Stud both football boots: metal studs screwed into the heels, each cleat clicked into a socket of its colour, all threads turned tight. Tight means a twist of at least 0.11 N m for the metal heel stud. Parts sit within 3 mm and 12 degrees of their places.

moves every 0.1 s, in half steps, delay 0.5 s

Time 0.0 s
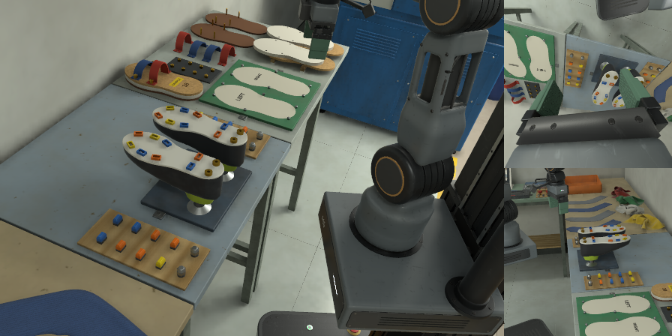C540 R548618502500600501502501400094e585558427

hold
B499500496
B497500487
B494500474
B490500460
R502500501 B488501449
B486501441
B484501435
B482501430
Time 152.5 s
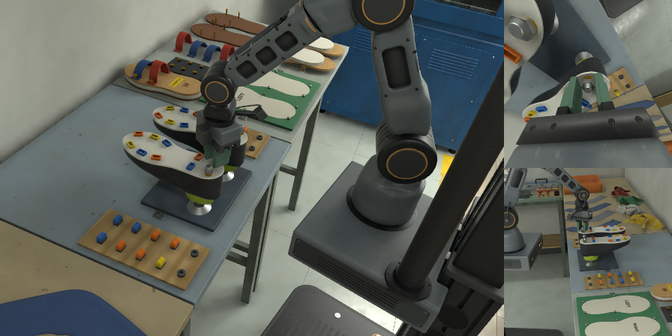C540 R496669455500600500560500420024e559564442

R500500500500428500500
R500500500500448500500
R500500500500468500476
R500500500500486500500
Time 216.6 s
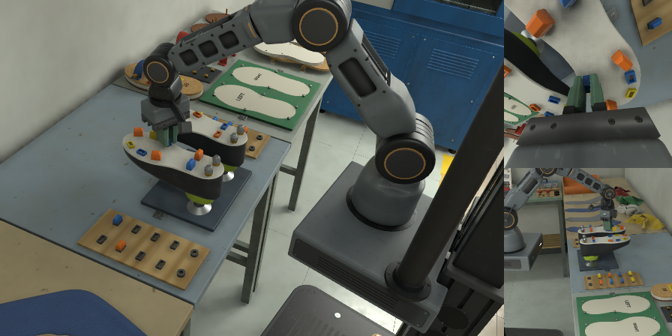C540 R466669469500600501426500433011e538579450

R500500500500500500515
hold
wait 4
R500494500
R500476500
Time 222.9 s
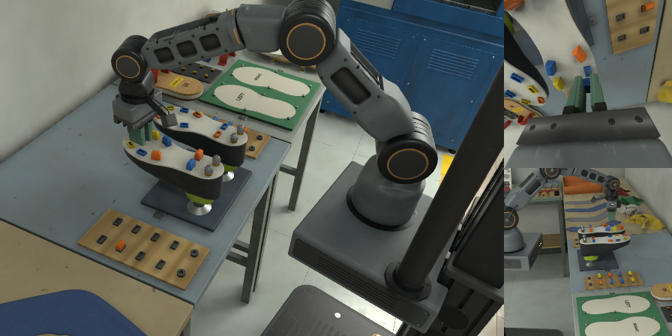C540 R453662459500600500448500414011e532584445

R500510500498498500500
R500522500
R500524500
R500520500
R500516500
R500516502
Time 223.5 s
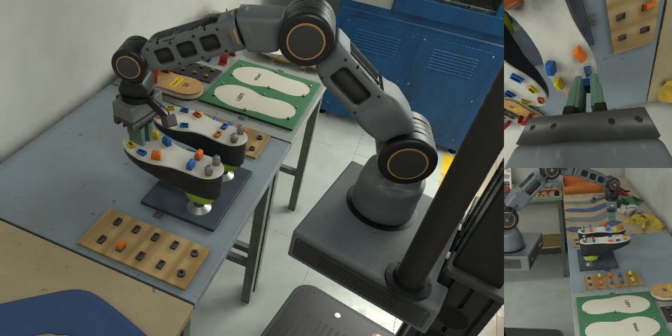C540 R453662459500600500448500414011e532585445

R500518500
R500520500
R500524500
R500530500500500498500
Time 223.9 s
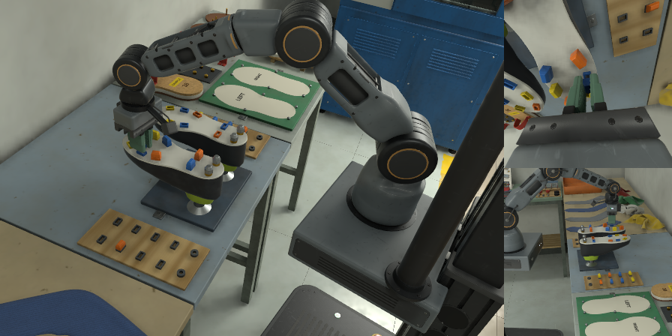C540 R453667459500600500449500414011e531586446

R500532500
R500528500
R500518500
R500508500
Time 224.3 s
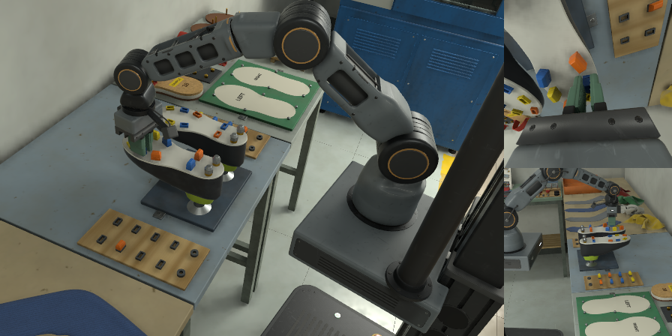C540 R453669459499600500449499414011e530587446

R500500500
R500496500
R500494500
hold
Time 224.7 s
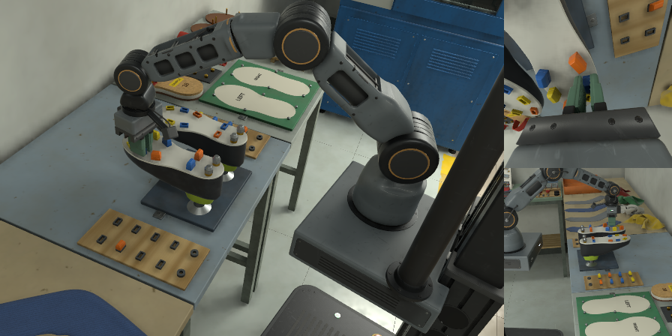C540 R453670459499600500449499414011e530587446

hold
R500500500
hold
hold
hold
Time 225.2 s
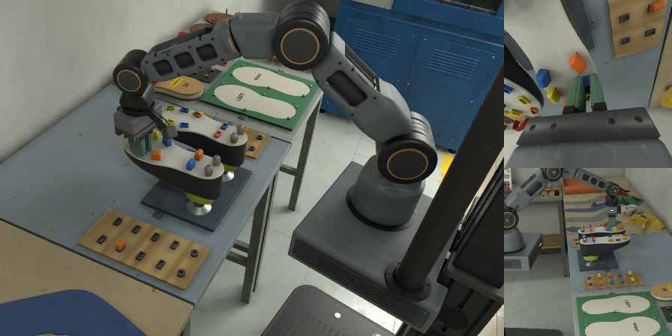C540 R453670459500600500449500414011e530587446

R500500500500500500515
hold
hold
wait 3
R502492500
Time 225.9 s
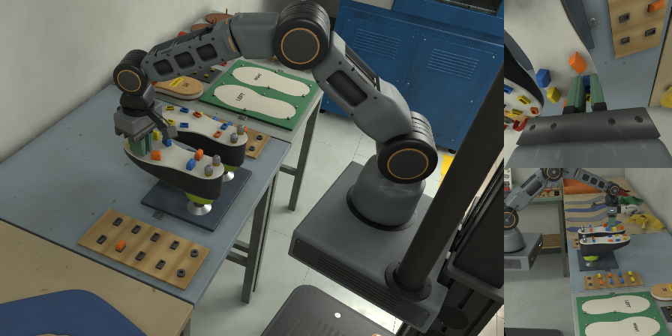C540 R453670459500600500449500414011e530587446

R502476500
R498464484500508500500
R492466450500528498500
R489478420500550500500
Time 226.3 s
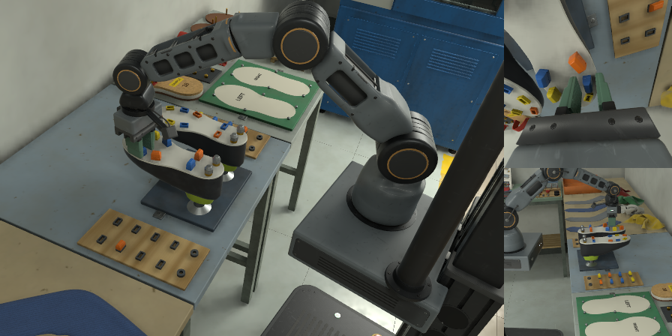C540 R453669459500600500449500414026e530587446

R486500400500570500500
R487524396500584500500
R486546402500588500500
R489562414500590500500
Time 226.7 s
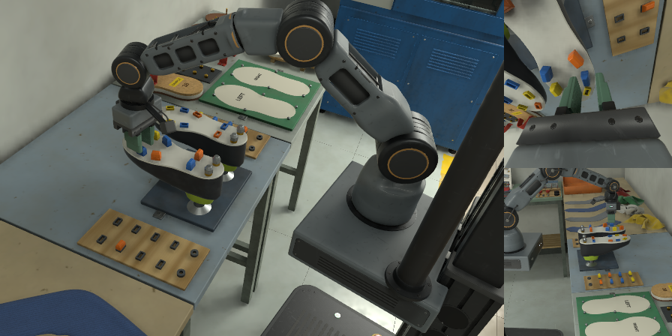C540 R453664456500600500444500417026e531585445

R490580426500590500500
R492592442500584500500
R495596462500570502500
R499586480500550502500
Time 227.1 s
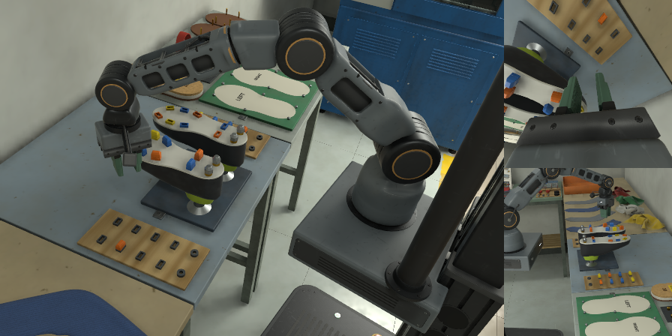C540 R450666434500600500409500459026e530587436

R500562492500524500500
R500538498
R500518500
R500506500500500500500
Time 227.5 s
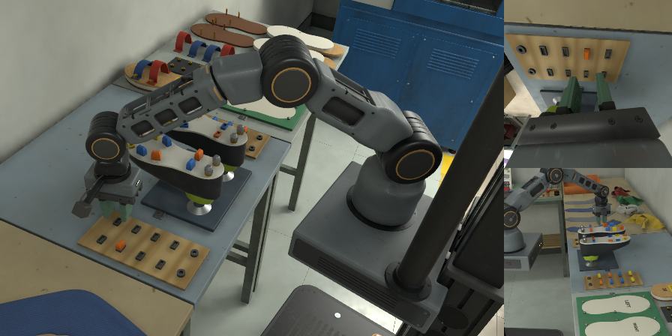C540 R447684419500600500403500523026e524596428

hold
R500500502
hold
hold
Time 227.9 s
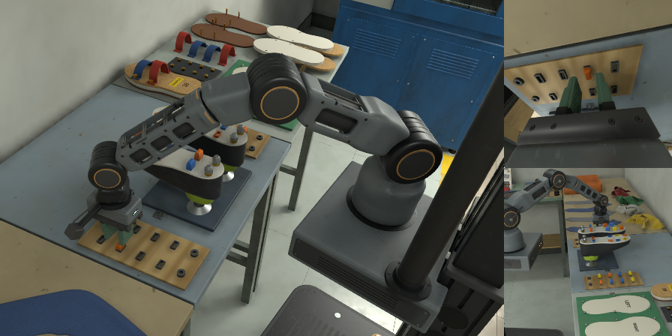C540 R447697417500600500408500538026e520604426

hold
R500512500
R500524502
R500530502
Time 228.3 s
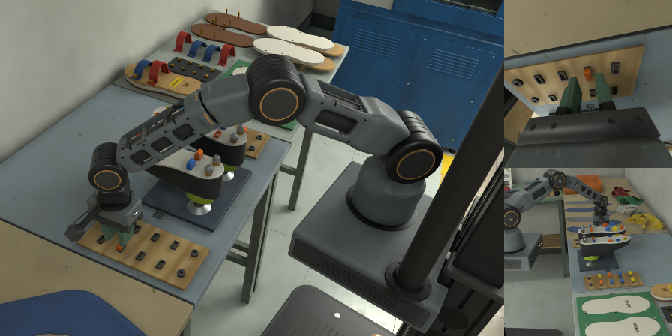C540 R447697417500600500408500539026e520604426

R500528502
R502520500
R502512500500502500474
R500506500
hold
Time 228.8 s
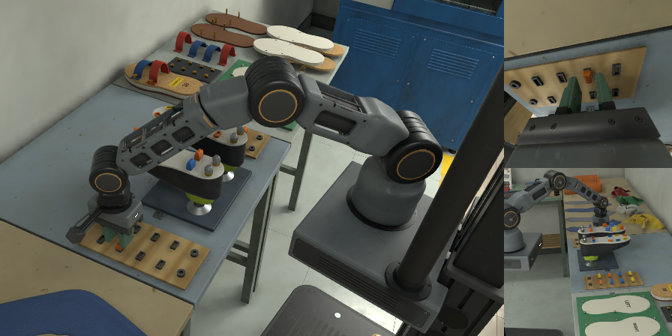C540 R447699418500600500408500538026e519606426

hold
hold
hold
R500496500
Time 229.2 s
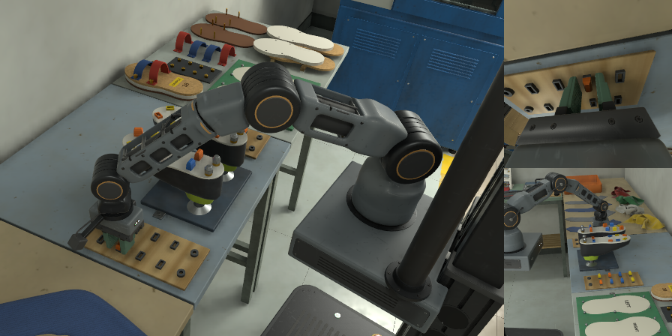C540 R447704418500600500408500539026e518608426

R500482500
R500464502
R503436505
R509412510
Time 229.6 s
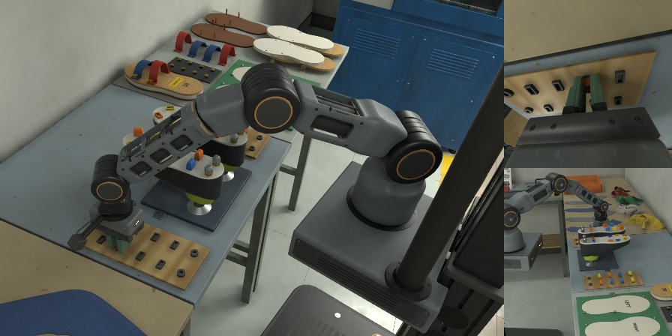C540 R447704418500600500408500539011e518609426

R518398522
R527396537
R538406553
R547416567
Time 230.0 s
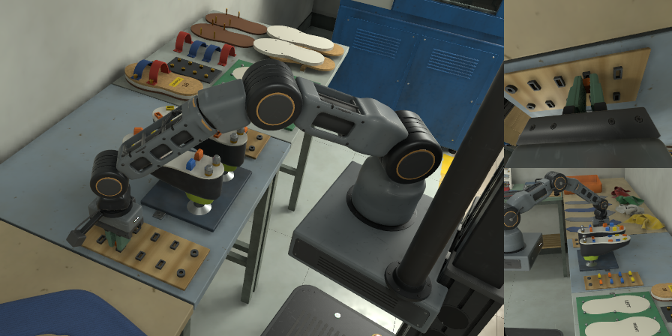C540 R447700418500600500408500539011e519606426

R556428577
R559442582
R562454586
R566464591
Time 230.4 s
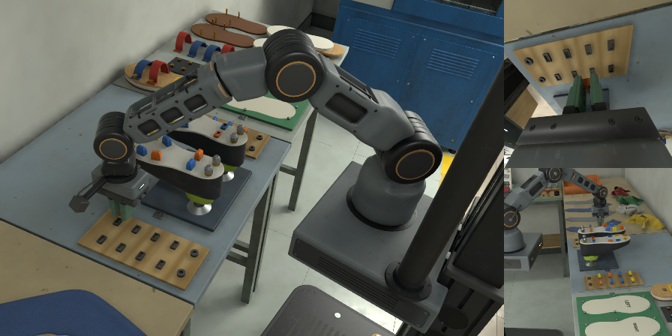C540 R451679423499600500408499539011e527591429

R568474594
R568482594
R569490596
R569500596
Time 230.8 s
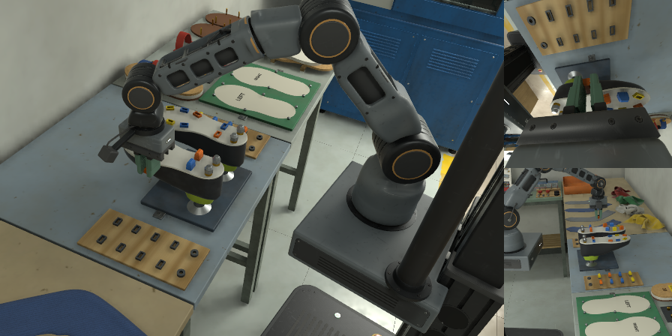C540 R463663439499600500408499539011e540576437

R565512587
R555522575
R538526553500500500500
R519526528
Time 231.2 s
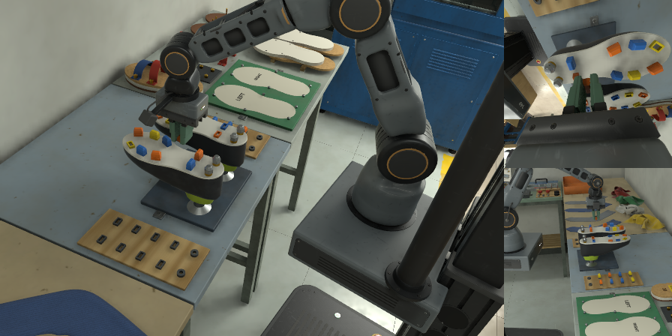C540 R478656459499600500408499539011e552568444

R507518513
R503508505
hold
hold
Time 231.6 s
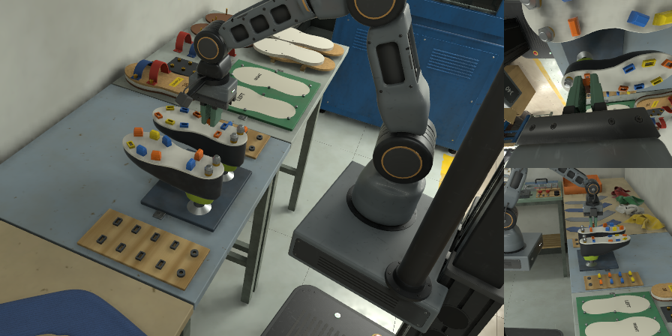C540 R491658476499600500408500539011e560565449

hold
hold
hold
R500512500
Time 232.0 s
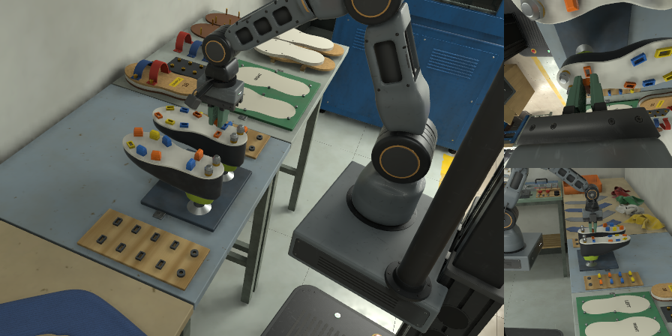C540 R495662481500600500408500539011e559566451

R500522500500498500500
R500524500
R500520500
R500516500
R498514500
R498518500
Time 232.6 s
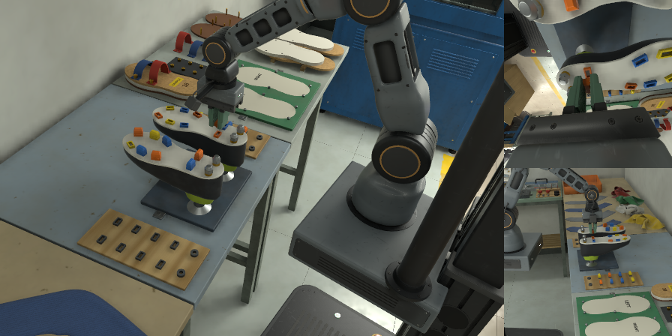C540 R495663481499600500408500539011e559566451

R500520500
R500524500
R500528498
R500530498500500498500
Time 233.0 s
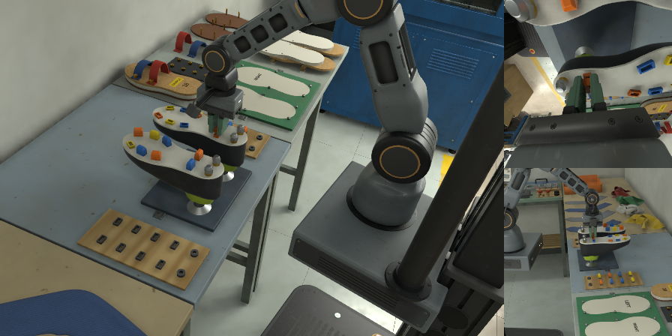C540 R495668481500600500408500538011e557567452

R500528498
R500518498
R500506498
R500500498
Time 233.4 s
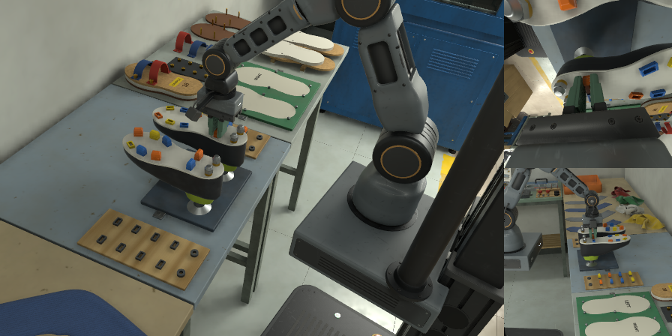C540 R495670482499600500408499538011e555568453

R498494499
hold
hold
hold
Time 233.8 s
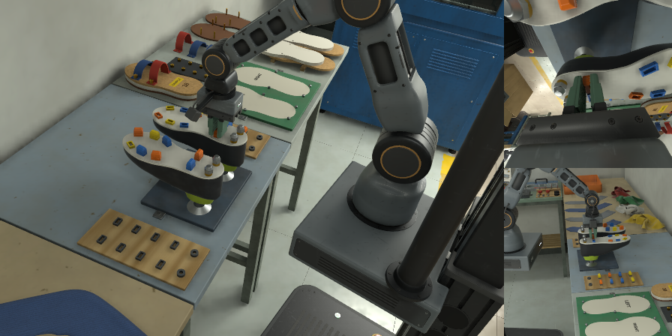C540 R495670482500600501408499538011e555568453

R500500500500500500500
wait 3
R500500500500500500515
hold
hold
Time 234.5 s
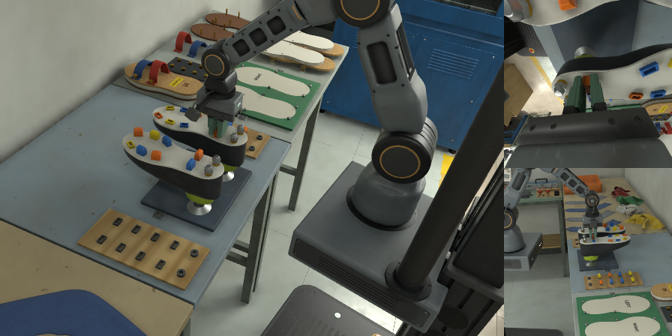C540 R495670482500600500408500538011e555568453

hold
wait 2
R500492500
R500474500
R503460512500488500500
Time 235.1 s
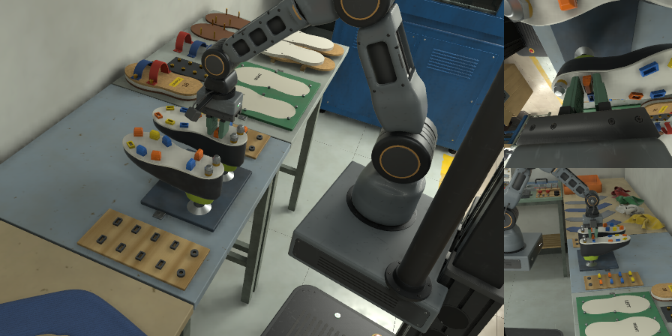C540 R495670482500600500408500538024e556568453

R511458538498458500500
R521464561498430500500
R525480570500414500500
R525494570500406500500
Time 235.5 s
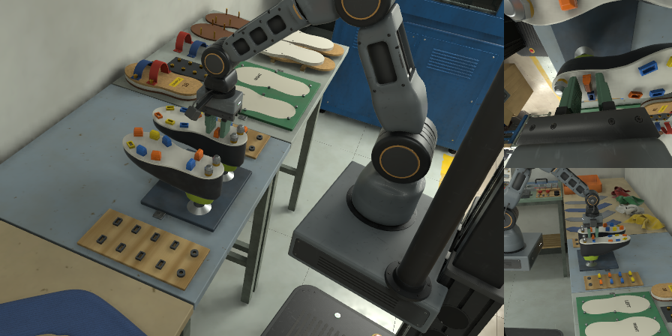C540 R495668482500600500408500538026e556568452

R523504568500406500500
R522508565500404500500
R521514559500406500500
R520518557500404500500
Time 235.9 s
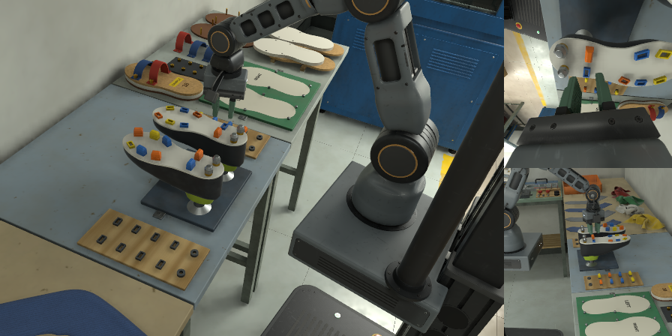C540 R499660491500600500400500501026e560566453

R520522555498404500500
R519526553498406500500
R519532551500406502500
R516538550500404502500
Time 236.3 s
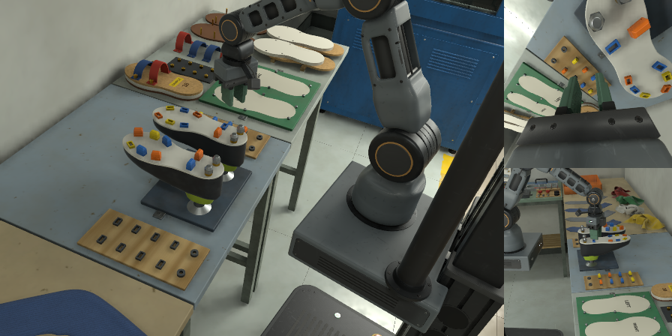C540 R504660504500600500419500441026e561567459

R515544546500404500500
R515550544500406500500
R516558539500406502500
R512568532500408502500
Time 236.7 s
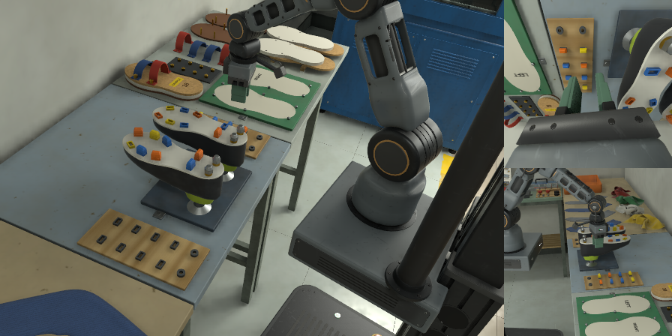C540 R508665517500600499478499402026e559571466

R508578525500416502500
R506576517500434500500
R504558509502466500500
R501536504502490501500
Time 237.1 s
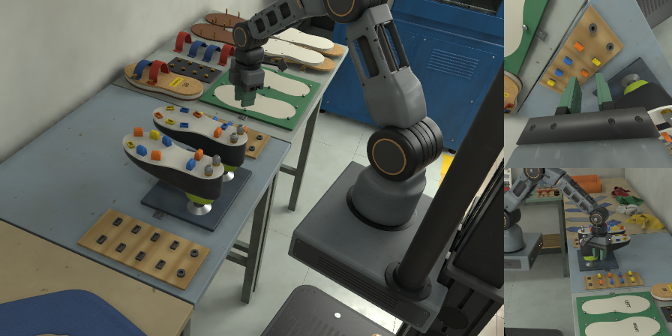C540 R513677528500600499557499418026e557577475

R500520500
hold
R500502500
hold
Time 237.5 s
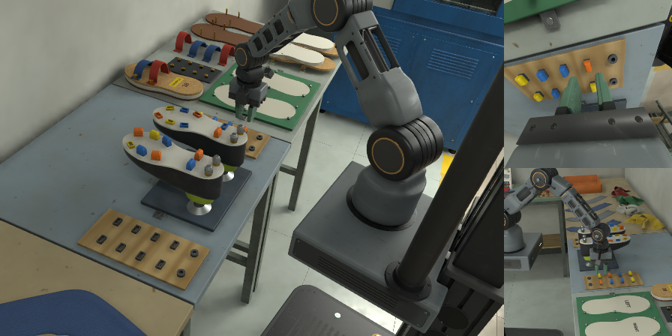C540 R514691533500600499591499458026e553586483

hold
hold
hold
R502512500
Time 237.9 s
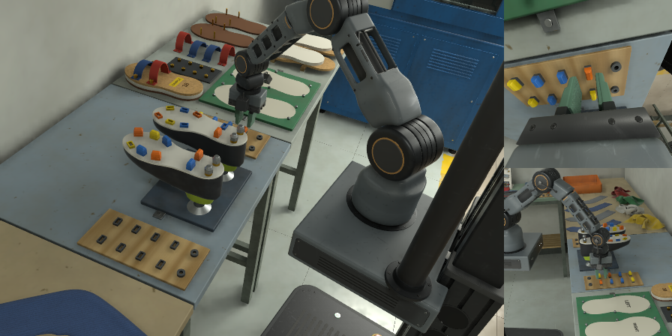C540 R515697533500600500592500462026e552588485

R504524501498502499500
R504528501
R502526500500500500500
R500520498
R498512500500500500474
R500506500
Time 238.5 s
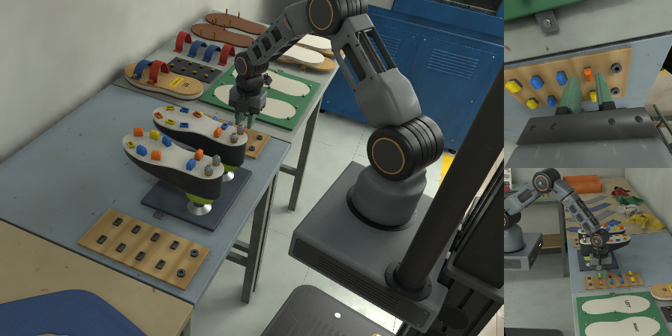C540 R515699533500600500592500461026e552589485

hold
hold
hold
hold
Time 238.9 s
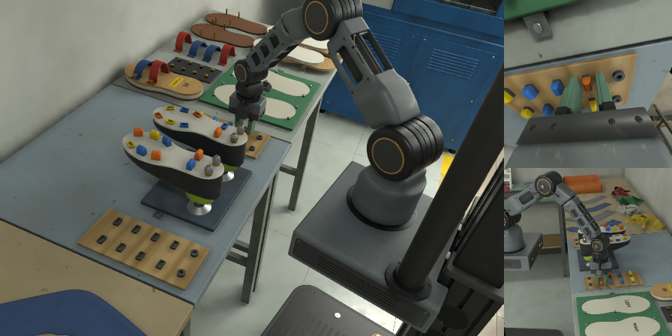C540 R515704533500600499592500461026e550592487

hold
hold
R500498500
R500482500
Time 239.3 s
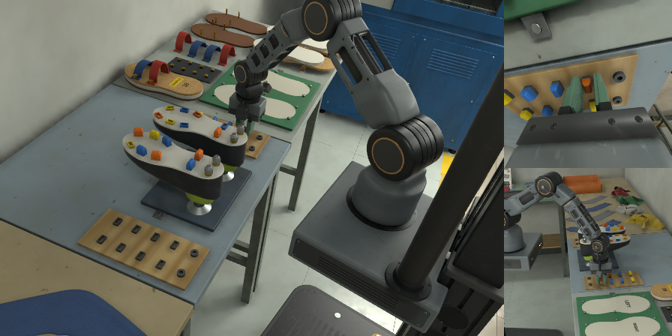C540 R515704533500600499592499461016e550593488

R500462500500504500500
R498434499500522500500
R492410494500544500500
R484398483500568500500
R475400475500586498500
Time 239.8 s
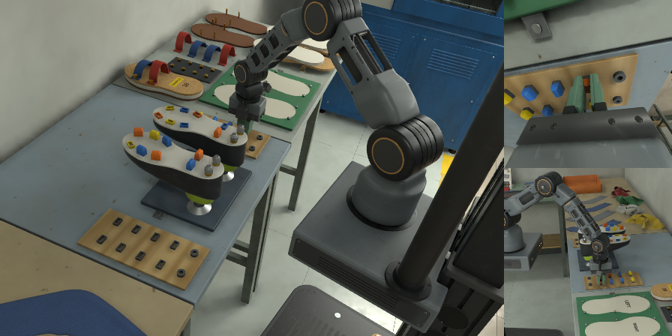C540 R515704533500600499592499461011e550593488

R467410467500594498500
R459422461500596498500
R451434452500596500500
R443446446500594500500
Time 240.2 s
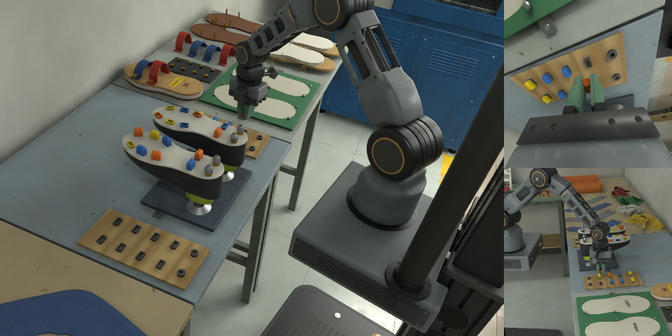C540 R514690533500600500584500445011e553585483

R435456438500594500500
R429468431500592498500
R427484429500580500500
R434500434500562500500
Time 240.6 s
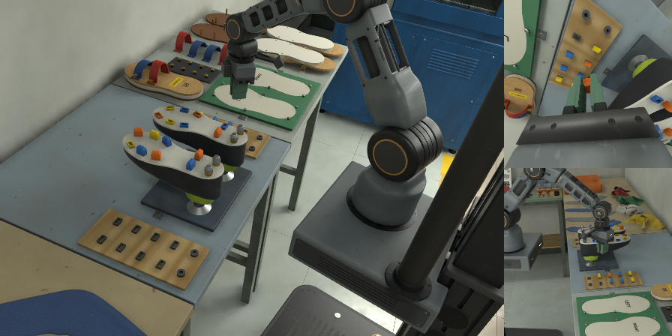C540 R507670526500600500529500404011e556576473

R453512452500536500500
R473518474
R489512490
R497506497
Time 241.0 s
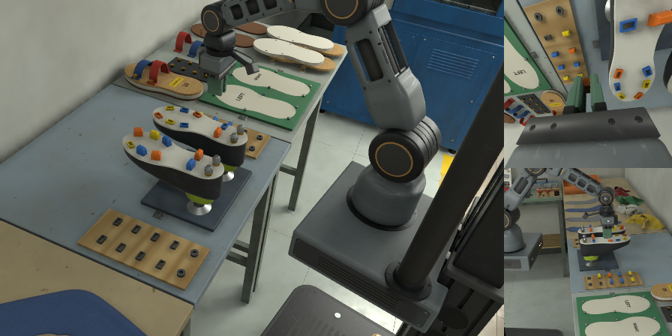C540 R491659510500600500452500412011e553573465

hold
hold
hold
hold
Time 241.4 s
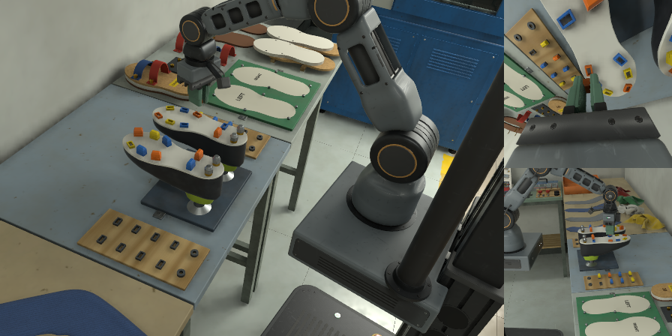C540 R482661501500600500434500425011e547576462

hold
R500512500
R500522502
R500524502
R500520500
R500516500
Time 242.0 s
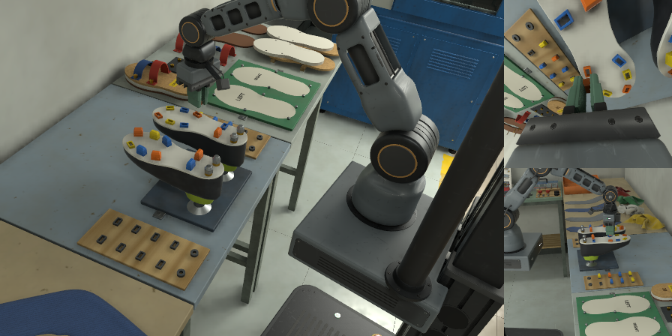C540 R481662501500600500434500425011e547576462

R500514500
R500516500
R500520500
R500524500
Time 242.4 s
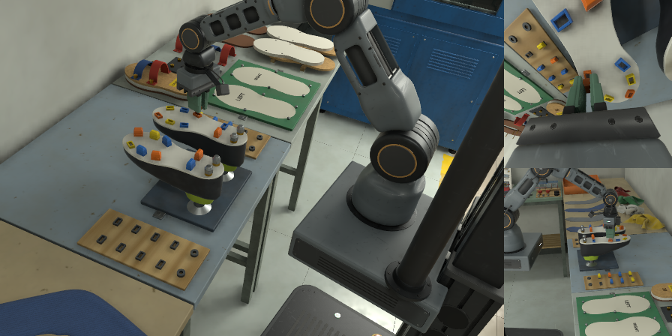C540 R482666501500600500434500425011e546577462

R500530502
R500532502
R500530502
R500520502
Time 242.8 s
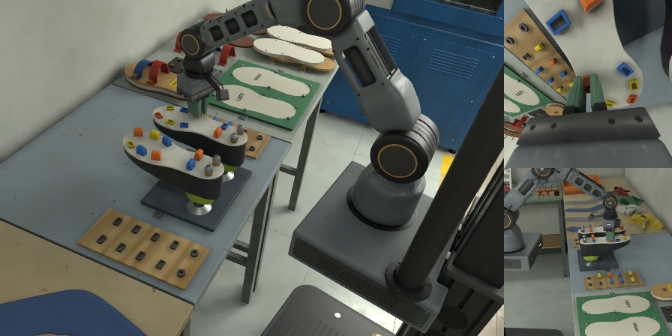C540 R482669501500600500434500425011e545578463

R500508500
R500502500
R499498502
R499496502
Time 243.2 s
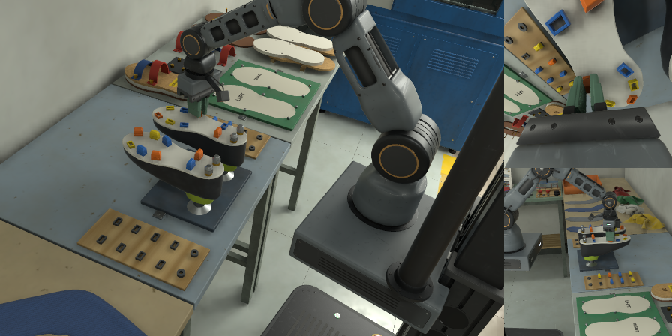C540 R482669501499600501434499425011e545578463

hold
hold
R500500500
hold
hold
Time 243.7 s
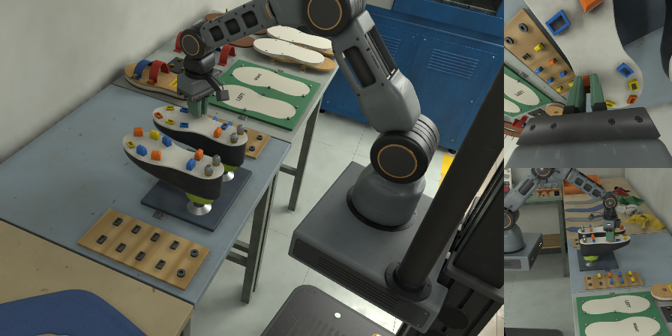C540 R482669501499600500434500425011e545578463

hold
R500500500500500500515
hold
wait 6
R500494502
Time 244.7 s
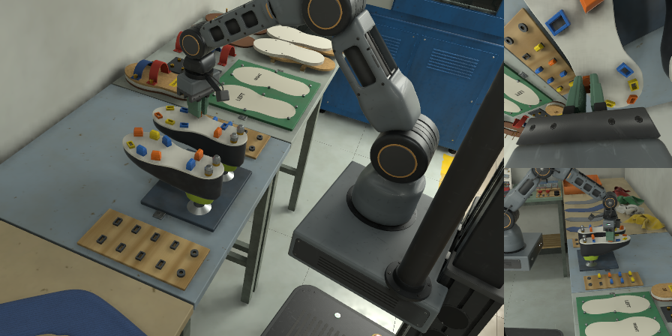C540 R482669501499600500434500425011e545578463

R500478502
R508460506500490498500
R528450520498464499500
R547456534498440500500
R562482544500424500500
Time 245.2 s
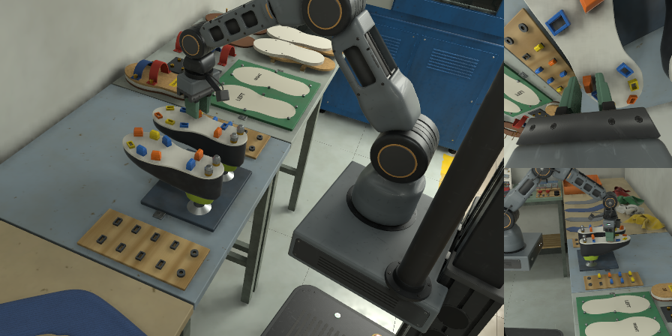C540 R482669501499600500434500425026e545578463

R567512545500414500500
R560534543498412500500
R552548537500410500500
R542558529500410500500
